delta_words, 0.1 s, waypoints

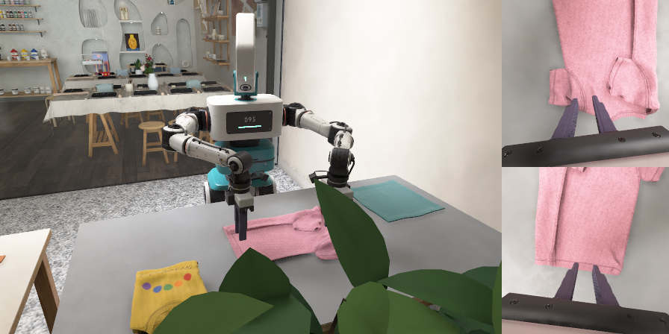R -32 632 940, 0 100 2, 32 2 -95, 32. L 283 632 983, -1 100 2, -32 -3 95, 32. Base. Camera 1478, 0 38 92, 100 0 0

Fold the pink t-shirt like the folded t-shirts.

R right 3 up 5 near 6 tipaway 0 L right 2 up 4 near 2 tipaway 0 B500500500
